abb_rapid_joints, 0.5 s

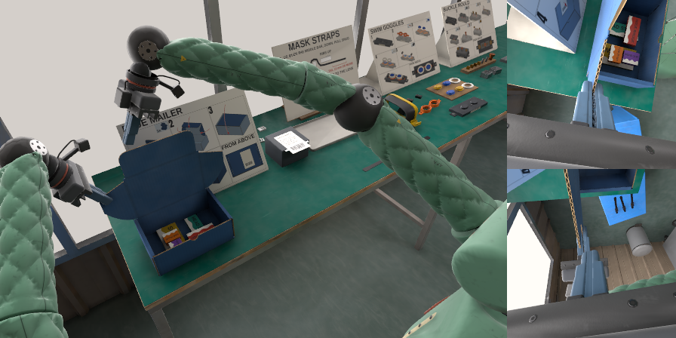R joints 124 -10 -89 45 -48 84 -32, 772 380 342, 0 47 -88, -100 -7 -4, 0. L joints -51 123 66 76 138 -96 -73, 798 475 191, -5 -51 -86, -100 10 0, 2. Torso joints 302. Base. Camera 78 538 782, 62 -45 -64, -62 -79 -4
T_ROB_R: MoveAbsJ [124.4,-9.9,-88.7,45.1,-48.3,84.5,-32.3], vmax, fine, tool0;
T_ROB_R: g_MoveTo 0.0;
T_ROB_L: MoveAbsJ [-50.5,122.7,65.9,76.2,137.7,-96.3,-73.4], vmax, fine, tool0;
T_ROB_L: g_MoveTo 1.8;
Set_torso [302.1];
Set_base [0.0,0.0,0.0];

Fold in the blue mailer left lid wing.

T_ROB_R: MoveAbsJ [122.2,-9.9,-91.9,45.9,-48.8,77.6,-25.0], vmax, fine, tool0;
T_ROB_L: MoveAbsJ [-50.7,122.5,65.8,76.6,137.7,-96.0,-73.4], vmax, fine, tool0;
T_ROB_L: g_MoveTo 0.0;
